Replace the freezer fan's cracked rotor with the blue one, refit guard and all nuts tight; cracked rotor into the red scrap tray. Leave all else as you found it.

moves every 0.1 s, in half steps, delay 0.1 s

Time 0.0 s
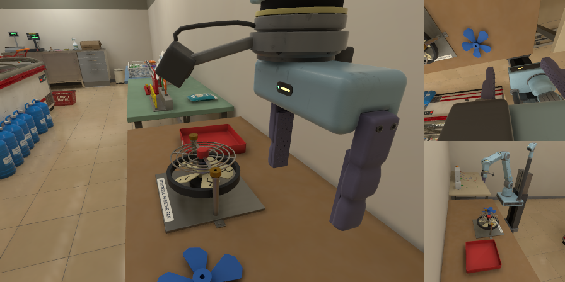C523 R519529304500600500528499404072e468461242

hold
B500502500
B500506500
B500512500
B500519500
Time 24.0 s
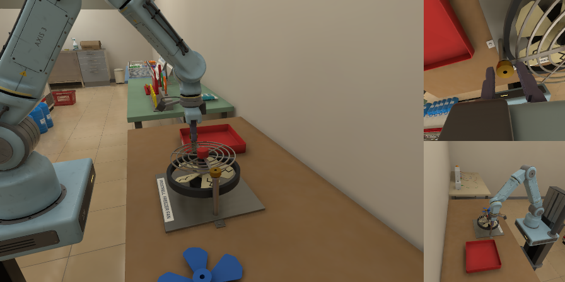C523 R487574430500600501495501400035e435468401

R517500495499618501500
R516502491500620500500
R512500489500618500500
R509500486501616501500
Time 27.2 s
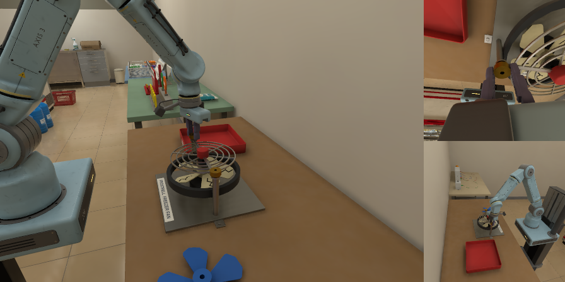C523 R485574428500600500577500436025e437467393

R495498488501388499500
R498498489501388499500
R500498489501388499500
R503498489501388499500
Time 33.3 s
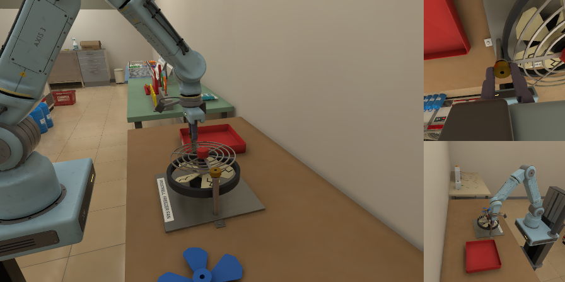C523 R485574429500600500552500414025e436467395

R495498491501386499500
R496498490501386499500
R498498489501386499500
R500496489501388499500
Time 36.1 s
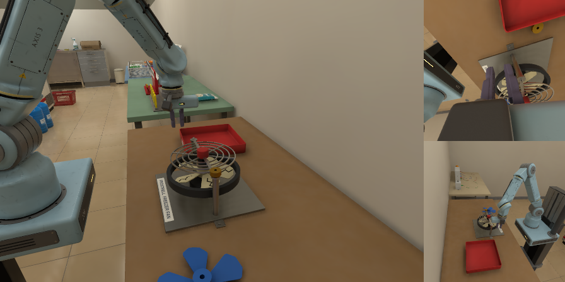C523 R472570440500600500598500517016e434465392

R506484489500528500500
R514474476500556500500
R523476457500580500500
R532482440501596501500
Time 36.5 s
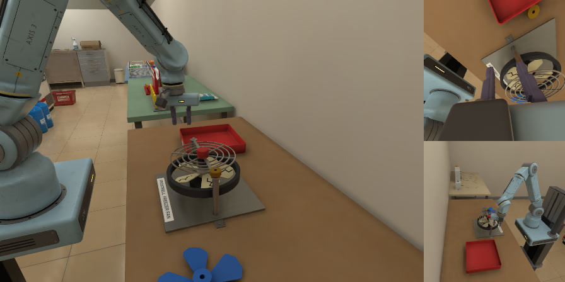C523 R474566435500600500598500478035e430463391

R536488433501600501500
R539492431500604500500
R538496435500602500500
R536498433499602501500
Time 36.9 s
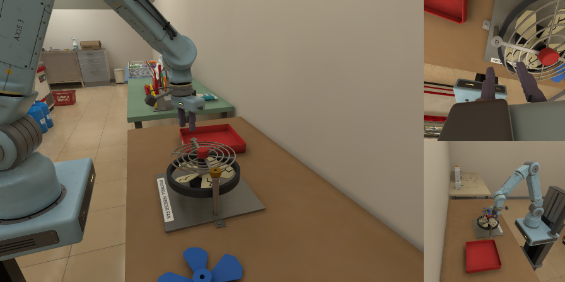C523 R481564422500600501562500422035e427461389

R538500432499602501500
R538500432500602500500
R539502431500604500500
R538500432500602500500
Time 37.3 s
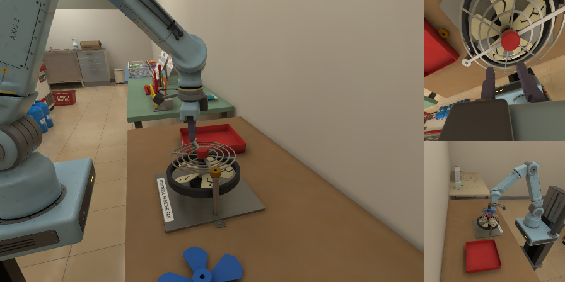C523 R489564406500600501489501401035e428462387

R536500433499602501500
R536500431499604501500
R538502432500602500500
R539502431500602500500
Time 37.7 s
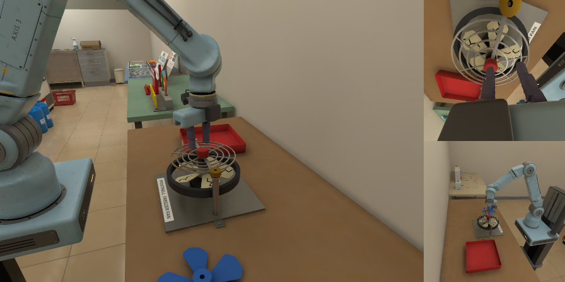C523 R499564390500600500416500445035e433464387

R541504429500602500500e531518493
R539508431500594500500
R529512443500560500500
R520514462500526500500
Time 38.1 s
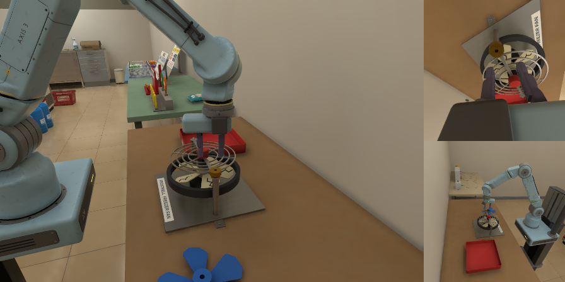C523 R506565376500600500400500504035e438467386

R511510482
hold
hold
hold
R500502500
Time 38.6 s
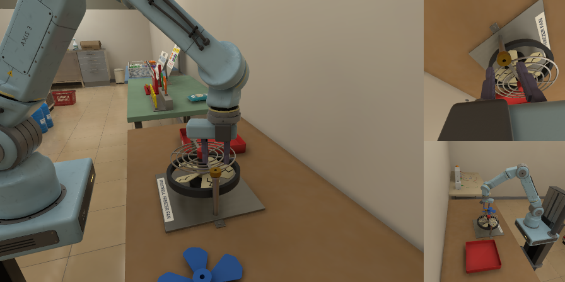C523 R508567373500600500400500509035e441469385

hold
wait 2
R499510501
R499522501
R499530501
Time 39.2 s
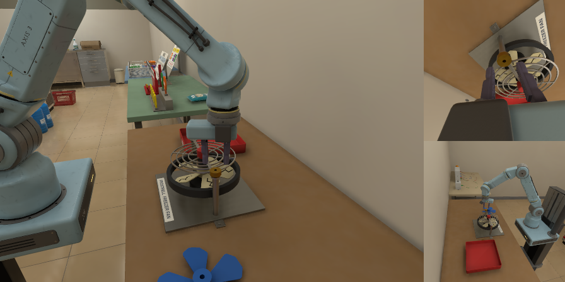C523 R507569373500600500400500509035e443470385

R499530501
R497522500
R497514500500500500481
R494506500
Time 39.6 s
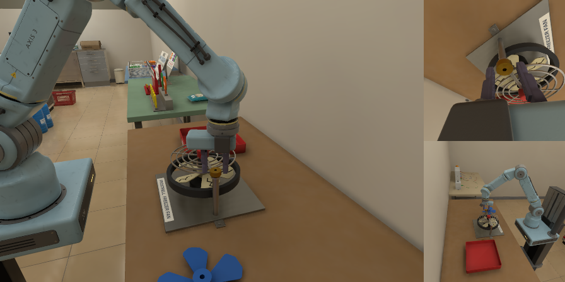C523 R507574373500600500400500509035e445471385

hold
R497500500
hold
hold
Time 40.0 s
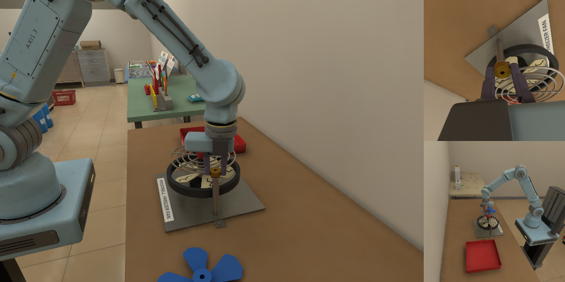C523 R506575373500600500400500509025e444471385

R500498503501466499500
R500498508500430497500
R498498510500406497500
R495498510499392499500
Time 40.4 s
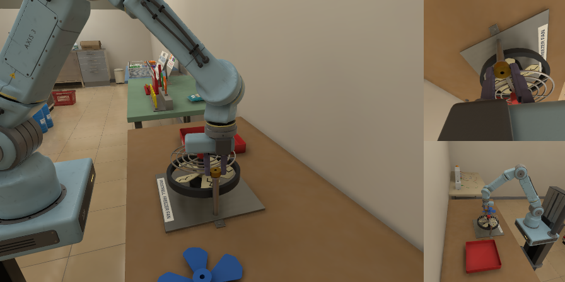C523 R506575374500600500401500484025e444471383

R493498510499384499500
R491498508500384497500
R488498505500382497500
R489498502500382500500
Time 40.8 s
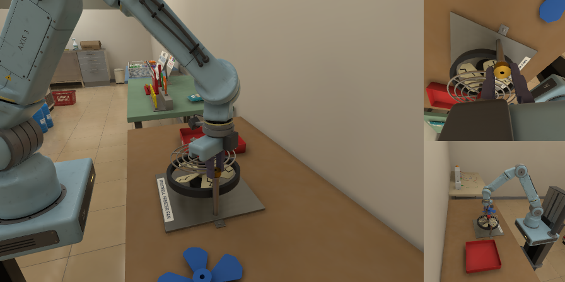C523 R504575376500600500457500410025e442470375

R487498501500382500500
R487498498499384499500e490498457
R490498495500384497500e492500456
R490498493501388499500e493500463
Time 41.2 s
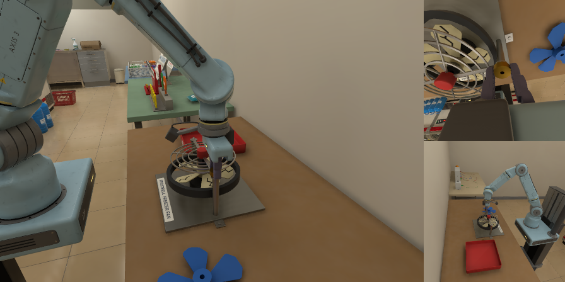C523 R502575376500600500543500410025e441470366

R492498491499390499500e493502463
R493498490499388499500
R498498489499388499500
R499498487501390499500
